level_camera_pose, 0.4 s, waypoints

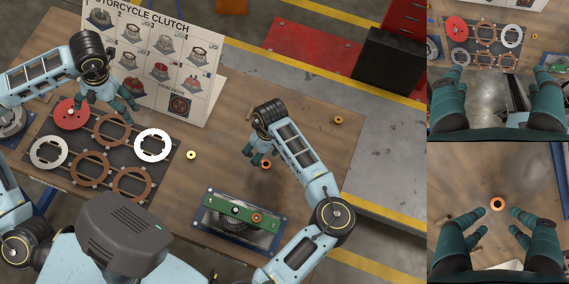R 155 1411 663, 0 100 0, -79 0 -61, 39, tips 18 -28 131, 19 27 131, -19 28 131, -19 -27 131. L -242 1158 665, 0 100 0, 96 0 -29, 112, tips 19 66 131, 19 -66 131, -19 -66 131, -19 66 131. Base. Camera 1466, 1 90 44, 100 -1 0
R539853416500600500421500439039t500500500i500500500m500500500r500500500 L440789416500600500596500471112t500500500i500500500m500500500r500500500 B500500500

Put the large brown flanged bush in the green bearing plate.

R539862416500600500420500439039m500500499
